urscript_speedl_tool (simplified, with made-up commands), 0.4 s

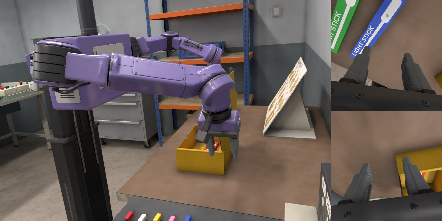R 124 314 672, 15 93 34, -92 0 39, 52. L 197 323 1237, 0 100 -1, 1 -1 -100, 52. Base. Camera 443, -3 27 96, 100 9 0

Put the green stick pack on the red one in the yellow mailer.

right: speedl(in_tool([0.000, 0.000, 0.000, 0.00, 0.00, 0.00]), a=5)
right: rq_move(115)
left: speedl(in_tool([0.035, -0.183, 0.073, -0.02, -0.01, 0.65]), a=5)
left: rq_move(114)
set_base([0.000, 0.000, 0.000])
